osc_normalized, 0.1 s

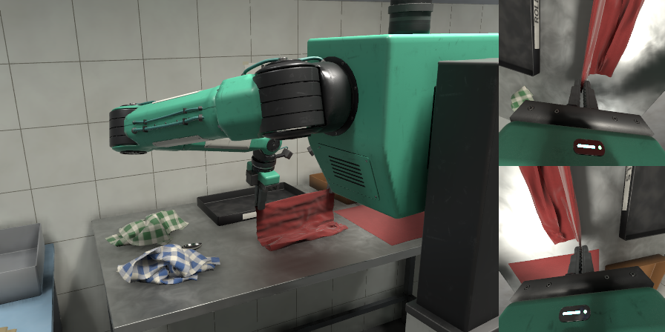R 502 -210 122, 19 0 -98, 98 1 19, 3. L 501 60 123, 21 -1 -98, -98 0 -21, 7. Base. Camera -508 642 567, 85 -46 -27, -48 -87 -3

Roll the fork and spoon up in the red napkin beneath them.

[-0.072, 0.005, 0.006, -0.003, -0.052, 0.000, 0.92, -0.074, 0.000, 0.003, 0.004, -0.061, -0.001, 0.88, 0.000, 0.000, 0.000]
